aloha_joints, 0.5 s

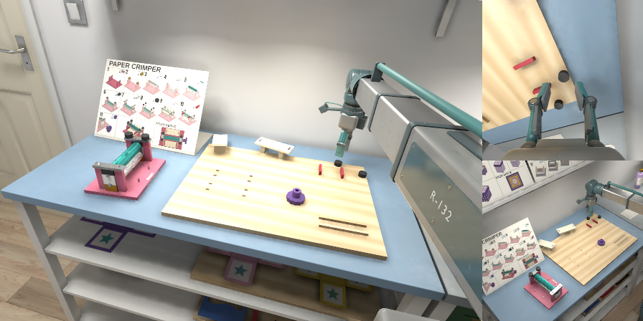R joints 85 87 168 168 0 -87 -64, 117 -793 79, 0 0 -100, -37 -93 0, 44. Torso joints 635. Base. Camera 279 109 529, 17 -84 -52, -97 -23 5
[1.487, 1.523, 0.168, 0.168, 0.001, -1.518, -1.112, 0.46, 0.635, 0.000, 0.000, 0.000]

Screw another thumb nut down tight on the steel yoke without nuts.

[1.487, 1.473, 0.171, 0.171, 0.000, -1.468, -1.110, 0.46, 0.635, 0.000, 0.000, 0.000]
